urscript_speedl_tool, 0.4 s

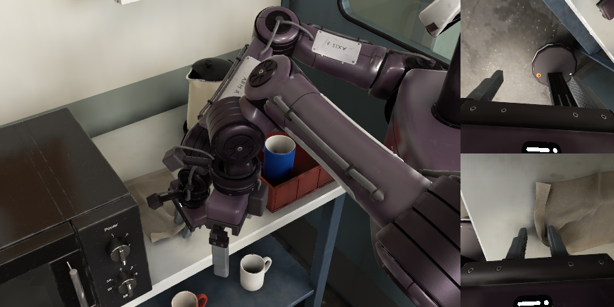R -104 840 746, -22 96 18, -51 -27 82, 33. L 10 574 486, 1 100 0, 32 0 95, 110. Camera 866, 0 64 77, 100 -1 0

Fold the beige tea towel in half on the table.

speedl(in_tool([0.001, -0.046, -0.018, 0.24, 0.01, 0.02]), a=5) # right
rq_move(165) # right
speedl(in_tool([0.000, 0.000, 0.000, 0.00, 0.00, 0.00]), a=5) # left
rq_move(0) # left
